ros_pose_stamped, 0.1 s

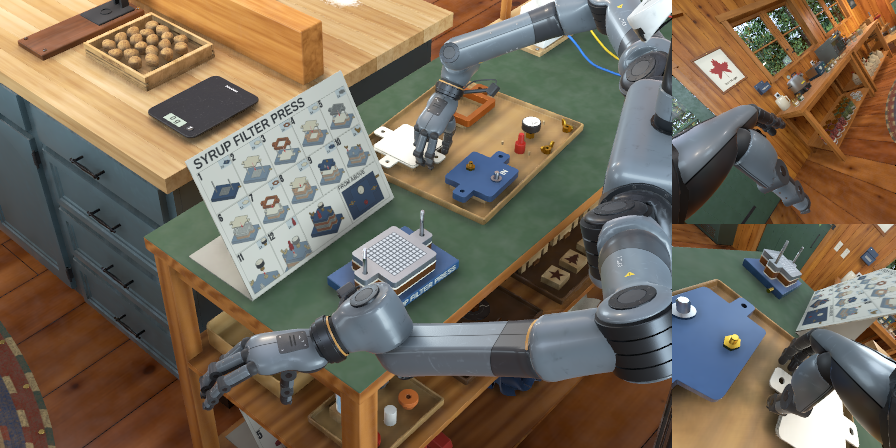R 529 -419 30, 0 0 -100, 34 94 0, 48, tips 17 14 124, 26 79 125, 6 79 124, -13 41 67. L 548 511 269, 38 24 -89, -77 -46 -45, 96, tips 17 13 122, 29 -106 123, 6 -107 125, -18 -107 121. Base. Camera 111 1253 1294, 28 -71 -65, -94 -35 -3
right_pose: {position: {x: 0.5291, y: -0.4188, z: 0.0298}, orientation: {x: 0.175, y: 0.985, z: 0.000, w: 0.002}}
right_gripper: {position: 0.0484}
right_thumb: {thumb_x: 0.0172, thumb_y: 0.0139, thumb_z: 0.1238}
right_index: {index_x: 0.0265, index_y: 0.0791, index_z: 0.1247}
right_middle: {middle_x: 0.0056, middle_y: 0.0786, middle_z: 0.1243}
right_ring: {ring_x: -0.0131, ring_y: 0.0406, ring_z: 0.0667}
left_pose: {position: {x: 0.5475, y: 0.5105, z: 0.2694}, orientation: {x: -0.847, y: 0.479, z: -0.109, w: 0.206}}
left_gripper: {position: 0.0960}
left_thumb: {thumb_x: 0.0169, thumb_y: 0.0127, thumb_z: 0.1219}
left_index: {index_x: 0.0291, index_y: -0.1060, index_z: 0.1235}
left_middle: {middle_x: 0.0056, middle_y: -0.1069, middle_z: 0.1246}
left_ring: {ring_x: -0.0180, ring_y: -0.1070, ring_z: 0.1210}
base: {forward: 0.0000, left: 0.0000, turn_left: 0.000}

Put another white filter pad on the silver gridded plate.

right_pose: {position: {x: 0.5314, y: -0.4192, z: 0.0295}, orientation: {x: 0.175, y: 0.985, z: 0.000, w: 0.003}}
right_thumb: {thumb_x: 0.0170, thumb_y: 0.0135, thumb_z: 0.1238}
right_index: {index_x: 0.0266, index_y: 0.0791, index_z: 0.1247}
right_middle: {middle_x: 0.0056, middle_y: 0.0787, middle_z: 0.1244}
right_ring: {ring_x: -0.0131, ring_y: 0.0407, ring_z: 0.0667}
left_pose: {position: {x: 0.5475, y: 0.5106, z: 0.2692}, orientation: {x: -0.847, y: 0.479, z: -0.108, w: 0.205}}
left_thumb: {thumb_x: 0.0168, thumb_y: 0.0126, thumb_z: 0.1220}
